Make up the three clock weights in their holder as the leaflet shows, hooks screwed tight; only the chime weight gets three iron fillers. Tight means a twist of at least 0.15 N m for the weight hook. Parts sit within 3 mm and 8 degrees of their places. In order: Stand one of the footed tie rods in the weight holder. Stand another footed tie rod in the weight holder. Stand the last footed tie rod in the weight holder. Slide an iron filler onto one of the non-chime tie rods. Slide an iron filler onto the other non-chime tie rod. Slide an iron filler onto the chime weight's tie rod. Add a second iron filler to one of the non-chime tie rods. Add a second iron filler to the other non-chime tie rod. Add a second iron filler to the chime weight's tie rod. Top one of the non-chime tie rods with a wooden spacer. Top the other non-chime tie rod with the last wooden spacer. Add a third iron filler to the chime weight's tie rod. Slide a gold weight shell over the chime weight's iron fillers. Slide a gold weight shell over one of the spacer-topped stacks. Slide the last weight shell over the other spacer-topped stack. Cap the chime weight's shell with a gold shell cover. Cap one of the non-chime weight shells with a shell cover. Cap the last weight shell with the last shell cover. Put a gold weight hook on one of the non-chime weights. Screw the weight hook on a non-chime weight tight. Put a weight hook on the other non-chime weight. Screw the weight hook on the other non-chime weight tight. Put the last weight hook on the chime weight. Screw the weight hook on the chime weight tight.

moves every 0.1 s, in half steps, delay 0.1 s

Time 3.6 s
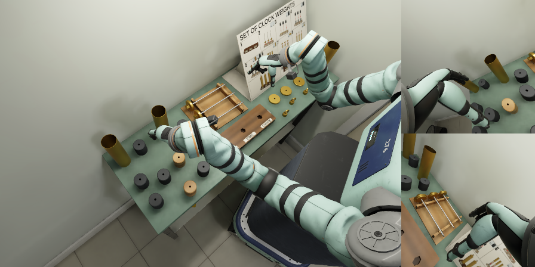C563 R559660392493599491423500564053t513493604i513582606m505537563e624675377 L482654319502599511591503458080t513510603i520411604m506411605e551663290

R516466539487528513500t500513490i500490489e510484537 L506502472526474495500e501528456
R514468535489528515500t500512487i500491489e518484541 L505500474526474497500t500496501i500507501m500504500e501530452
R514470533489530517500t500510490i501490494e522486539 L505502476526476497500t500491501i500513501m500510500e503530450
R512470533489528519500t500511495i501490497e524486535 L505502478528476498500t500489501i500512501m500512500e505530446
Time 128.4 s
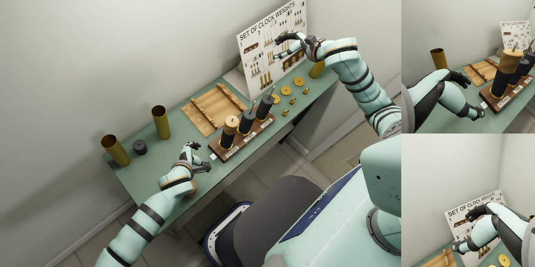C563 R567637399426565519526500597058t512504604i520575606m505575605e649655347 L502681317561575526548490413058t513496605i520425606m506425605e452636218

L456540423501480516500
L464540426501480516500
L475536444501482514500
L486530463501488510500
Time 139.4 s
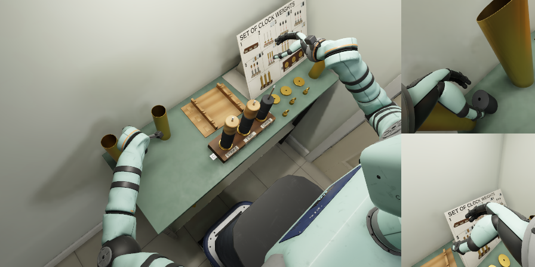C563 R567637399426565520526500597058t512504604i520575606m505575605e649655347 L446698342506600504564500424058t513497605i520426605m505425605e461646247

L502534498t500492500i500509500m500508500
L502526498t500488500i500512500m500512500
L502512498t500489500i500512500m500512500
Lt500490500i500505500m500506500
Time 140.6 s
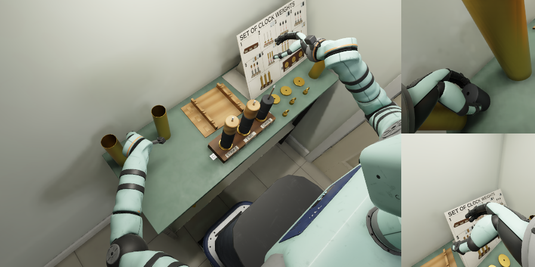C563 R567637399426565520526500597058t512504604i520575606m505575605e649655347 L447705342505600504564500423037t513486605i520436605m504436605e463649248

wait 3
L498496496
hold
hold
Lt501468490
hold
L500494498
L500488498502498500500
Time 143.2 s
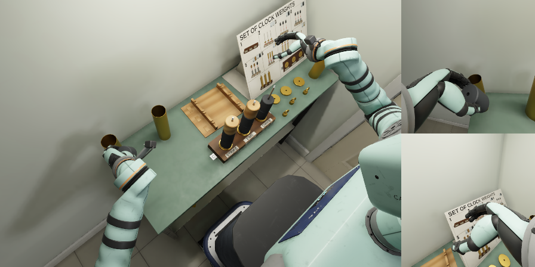C563 R567637399426565520526500597058t512504604i520575606m505575605e649655347 L446659314505585552597507479037t510486604i520437605m504436605e457646215

L467436442527478491500e501482442
L467440438527478491500e504484438
L468440430525478491500e510482432
L466444422524478493500e516480425
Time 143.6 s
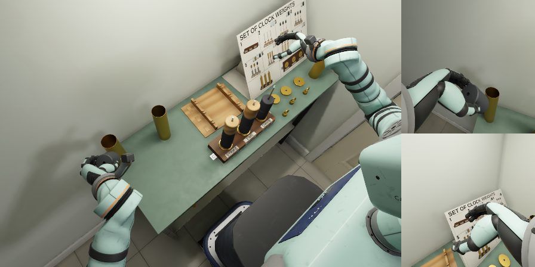C563 R567637398426565519526500597058t512504604i520575606m505575605e649655347 L439647303502575566600503494037t511486604i520437605m504436605e458643204

L468448422520480497500e520480427
L476458431516484499500e522484439
L485470449510490499500e518488457
L495484478504494500500t506467490e507496482
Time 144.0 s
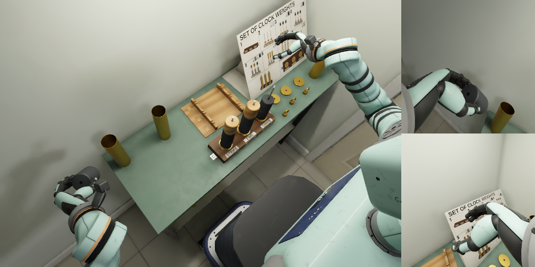C563 R567637398426565520526500597058t512504604i520575606m505575605e649655347 L433637286494565576600500508037t510486604i520437605m504436605e463639187

Le500498498
L502494500500500500500
hold
L502494496
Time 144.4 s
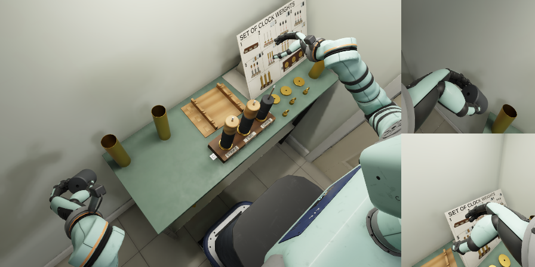C563 R566637399426565520526500597058t512504604i520575606m505575605e649655347 L432637286494565576600500509037t511486604i520438605m504436605e463638186

Le505520510
Le514552527
Le520570539
Le525572548
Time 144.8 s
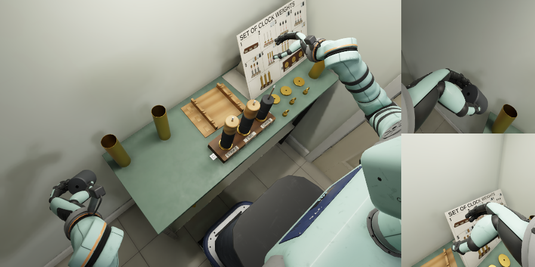C563 R567637398426565520526500597058t512504604i520575606m505575605e649655347 L432637286494564576600500508037t511486604i520438605m504436605e466648191

Le529568554
Lt507467490m501517495e527558554
hold
hold
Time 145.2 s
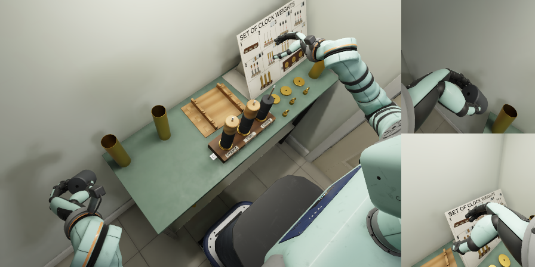C563 R567637398426565520526500597058t512504604i520575606m505575605e649655347 L432637286494564576600500509037t512486604i520438605m504436605e471658200

hold
hold
B500494500
B500480500
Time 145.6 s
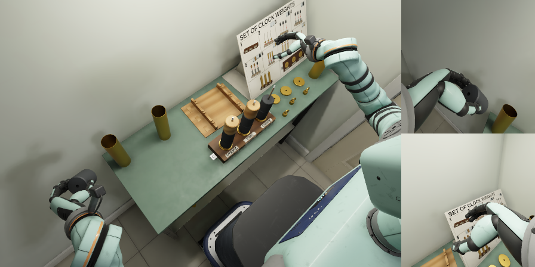C563 R567637398426565520526500597058t512504604i520575606m505575605e650655348 L432637286494564576600499509037t513486604i520438605m505436605e472659201

B500465501
B500456502
B500455502
B500462501
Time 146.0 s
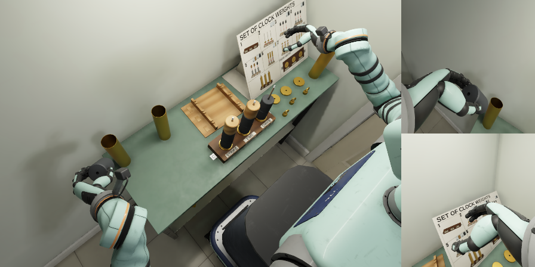C563 R581638411426564519525501597058t512504604i520575606m505575605e663655359 L447636298493565576600500509037t513486604i520438605m505436605e485659213

B500476500
Lt503467489i498517495
hold
hold
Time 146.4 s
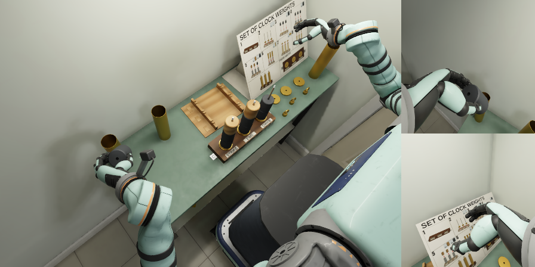C563 R584637414426565519525500597058t512504604i520575606m505575605e667655364 L451637301493565576600500509037t512486604i520438605m505436605e491659215

hold
hold
hold
hold
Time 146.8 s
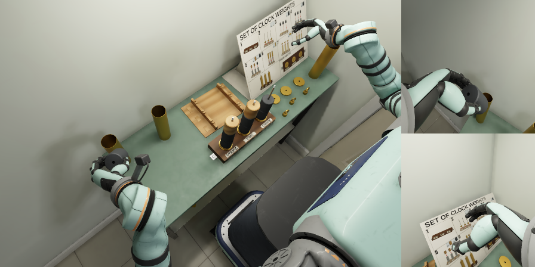C563 R585637414426565519525500597058t512504604i520575606m505575605e667655363 L451637301493565576600500509037t512486604i520438605m505436605e490659216

hold
hold
hold
L508494502500502500500
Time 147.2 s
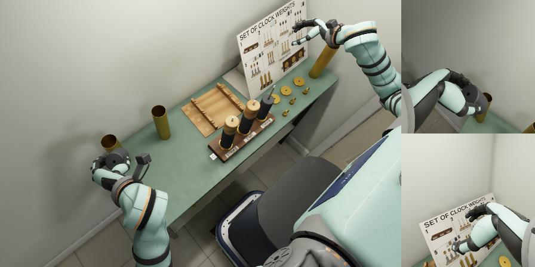C563 R584637414426565519525500597058t512504604i520575606m505575605e667655363 L450637301493564576600500509037t512486604i520438605m505436605e490659216

L514494509498502500500
L517494515496504500500
L521496519496506500500
L530496530494510500500
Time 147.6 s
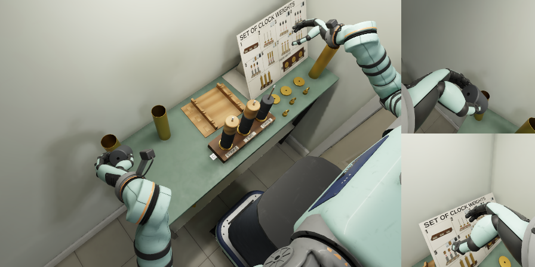C563 R585637414426565519525500597058t512504604i520575606m505575605e667655363 L453637304495566575600500507037t512486604i520438605m505436605e489659217

L542496544492516498500
L555492559490522495500
L566490570490524495500
L570488572490526497500
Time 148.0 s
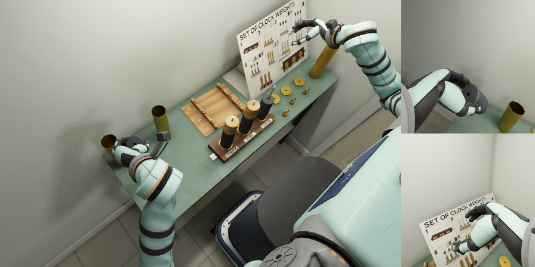C563 R585637414426565519525500597058t512504604i520575606m505575605e667655363 L466638318508572569600497491037t512486604i520438605m505436605e483655229

L572486570490530499500e482484575
L574486566490530499500e485484579
L578486565488530499500e487478579
L583486561486530503500t506467489e491474580
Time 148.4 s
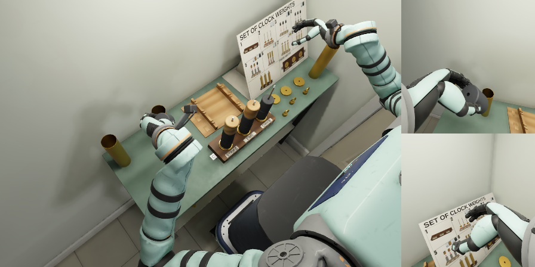C563 R585637414426565519525500597058t512504604i520575606m505575605e667655364 L482637333523578558595495470037t512486604i520438605m505436606e479651247

L585488557486528507500e497472580
L589492551485526509500e501472582
L591492549483524509500e507468585
L591492547483522511500e513462589
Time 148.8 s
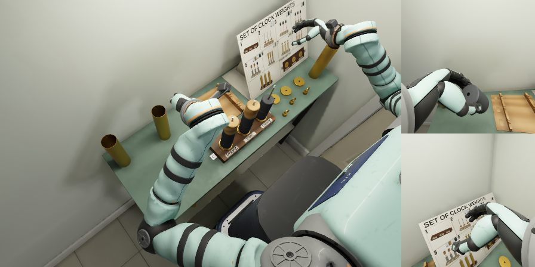C563 R585637414426565519525500597058t512504604i520575606m505575605e667655363 L502637346527586543588496452037t513486604i520438605m505436606e480644265

L594494543483518513500e521458587
L594498541483514513500e529454590
L594496543485512513500e527436588
L596498544485508513500e525410584
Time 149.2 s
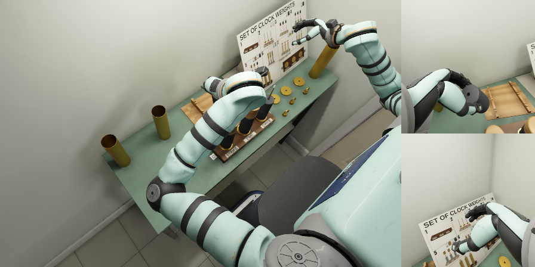C563 R585637414426565519525500597058t512504604i520575606m505575605e667655363 L520638355522593529583498444037t514487604i520438605m505436606e484637280

L592498543485506513500e535404580
L590498543485504511500e552410577
L592500543487504509500e570428574
L594498543487504511500e582432567
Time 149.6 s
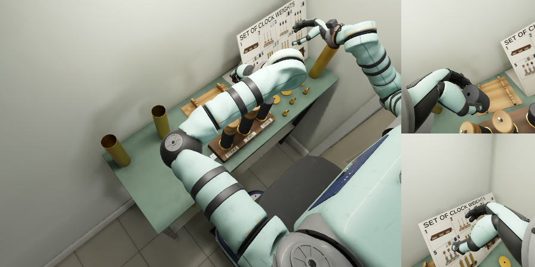C563 R585637415426565519525500597058t512504604i520575606m505575605e667655363 L540640365513598517580500441037t514487605i520438605m505436606e493617299

L592498541487506511500e591430557
L580498535490508507500t502467489e586454543
L567496524492508506500e574484530
L537496510e543500516
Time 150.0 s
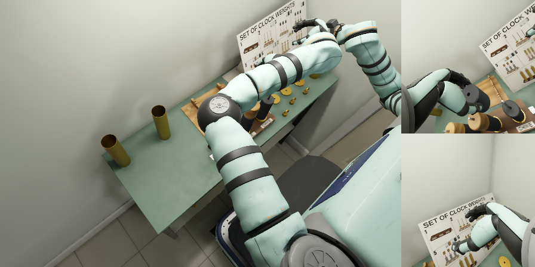C563 R585637415426565519525500597058t512504604i520575606m505575605e667655363 L559642374505600506578500437037t515487605i520438605m505437606e512603312

L510492501
hold
L498492496
L504494498t501467489
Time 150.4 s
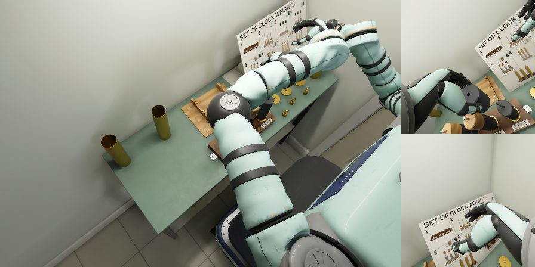C563 R585637414426565519525500597058t512504604i520575606m505575605e667655364 L562642375504600506577500436037t514487605i520438605m505437606e517603314

L518494503
L527496510e530492508
L526500509e530488508
L518504505e522490505
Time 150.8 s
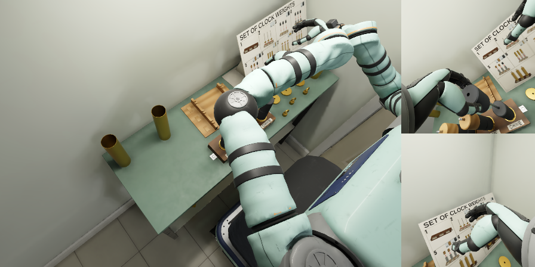C563 R585637415426565519525500597058t512504604i520575606m505575605e667655364 L566643377505600505577500436037t513487604i520438605m505436606e521603315

L508510500e512496503
L500516496e506500502
L498528494e504502502
L498542496e506500502
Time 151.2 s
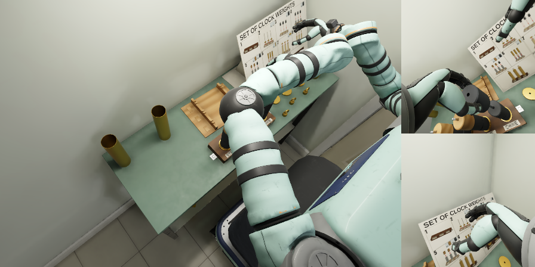C563 R585637414426565519525500597058t512504604i520575606m505575605e667655364 L568649378505600506577500436037t513487604i520438605m505436606e524602315

L498562496e508502502
L498574494e512500503
L498554494e516500505
L498524496e512496503
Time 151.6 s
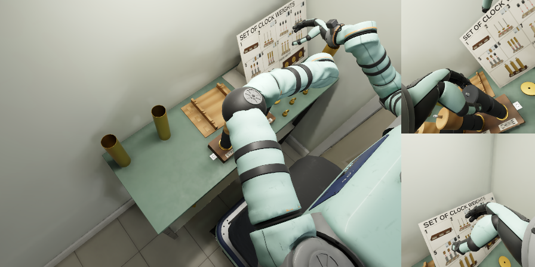C563 R585637415426565519525500597058t512504604i520575606m505575605e667655364 L568663378504600506577500436037t513487604i520438605m505436606e525602316

hold
hold
L500494496
hold
L500496496t501475494i498513497m500513496
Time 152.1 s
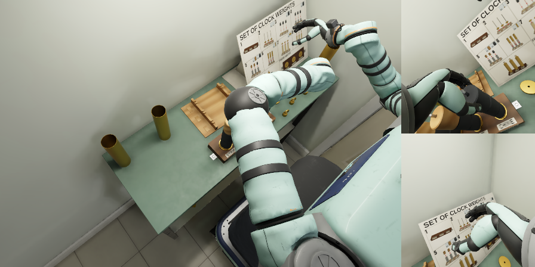C563 R585637414426565519525500597058t512504604i520575606m505575605e667655363 L568665378505600506577500436037t513487604i520438605m505436606e526602316

Lt500491499i499504499m500505499
Lt500501500i500499500m500499500
Lt500501500i500499500m500499500
Lt500501500i500499500m500498500
Lt500502500i500498500m500498500
Lt500505499i500495500m500495499
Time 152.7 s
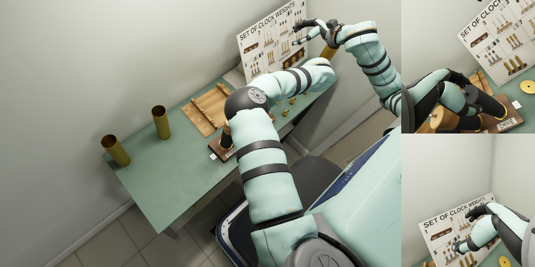C563 R585637414426565519525500597058t512504604i520575606m505575605e667655363 L568665378505600506577500436043t513489605i521435605m505433606e526602316

Lt500509499i500489500m500491499
Lt500507500i500491500m500493499
Lt500503500i499495500
hold
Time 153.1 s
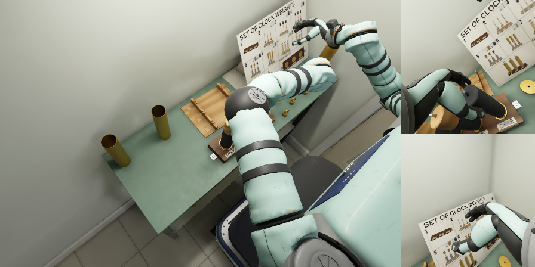C563 R585637414426565519525500597058t512504604i520575606m505575605e667655363 L568665378505600506577500436059t513497604i521426605m505426605e526602316

Lt500499500
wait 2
Le494536500
Le488572495
Le494586492
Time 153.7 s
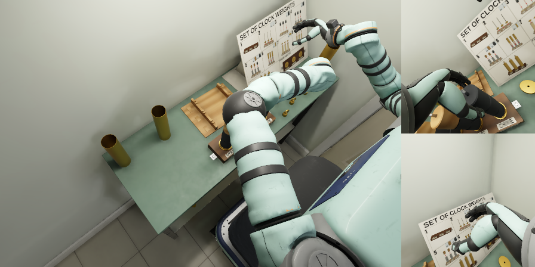C563 R585637414426565519525500597058t512504604i520575606m505575605e667655364 L568665378505600505577500436058t513496604i520425605m505425605e525609315

Le503590486
Le513590483
Le523584481
Le523562483
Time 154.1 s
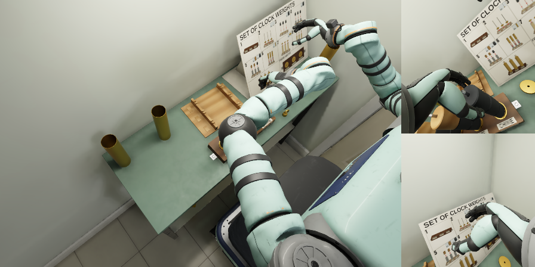C563 R585637414426565519525500597058t512504604i520575606m505575605e667655364 L568665378505600505577499436058t513496604i520425605m505425605e527628312

hold
L498498496500500502500
hold
hold
